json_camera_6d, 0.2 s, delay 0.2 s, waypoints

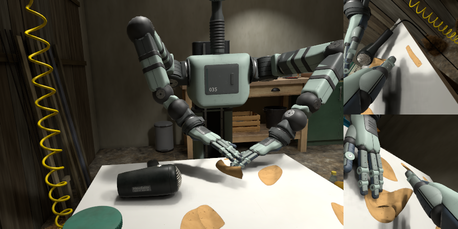R 132 141 707, 24 97 2, 61 -13 -78, 25, tips 47 87 63, 22 120 83, 4 130 85, -15 122 82. L 262 179 756, -14 98 12, 95 10 29, 25, tips 46 -87 63, 22 -119 83, 4 -130 84, -15 -121 83. Camera 1064, -5 -98 -19
{"right": {"position": [0.132, 0.141, 0.707], "rotation": [0.758, -0.195, 0.622, 0.607, -0.135, -0.783], "gripper": 0.025, "thumb": [0.047, 0.087, 0.063], "index": [0.022, 0.120, 0.083], "middle": [0.004, 0.130, 0.085], "ring": [-0.015, 0.122, 0.082]}, "left": {"position": [0.262, 0.179, 0.756], "rotation": [-0.270, -0.153, 0.951, 0.953, 0.096, 0.287], "gripper": 0.025, "thumb": [0.046, -0.087, 0.063], "index": [0.022, -0.119, 0.083], "middle": [0.004, -0.130, 0.084], "ring": [-0.015, -0.121, 0.083]}}

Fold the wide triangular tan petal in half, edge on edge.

{"right": {"position": [0.160, 0.146, 0.708], "rotation": [0.861, -0.308, 0.405, 0.365, -0.181, -0.913], "gripper": 0.026, "thumb": [0.047, 0.087, 0.063], "index": [0.022, 0.122, 0.080], "middle": [0.004, 0.131, 0.084], "ring": [-0.015, 0.122, 0.082]}, "left": {"position": [0.266, 0.185, 0.759], "rotation": [-0.273, -0.159, 0.949, 0.956, 0.063, 0.286], "gripper": 0.010, "thumb": [0.047, -0.087, 0.063], "index": [0.022, -0.121, 0.081], "middle": [0.003, -0.115, 0.097], "ring": [-0.014, -0.121, 0.083]}}
